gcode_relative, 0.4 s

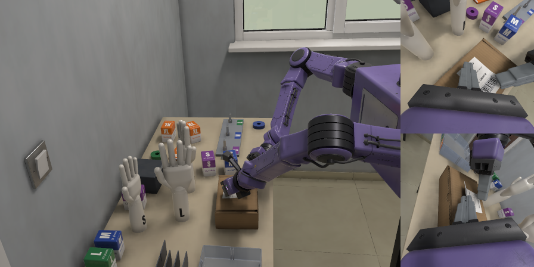R 454 -159 92, 62 70 -36, 62 -15 77, 0. L 532 -134 92, 30 -67 -68, -91 -41 0, 0. Base. Camera 668 965 896, -5 -88 -47, -99 9 -6

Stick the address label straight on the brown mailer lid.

T1 G91 G1 X0.0 Y0.0 Z0.0 A0.0 B0.0 C0.0 S0.1
T2 G91 G1 X0.0 Y-0.1 Z-6.7
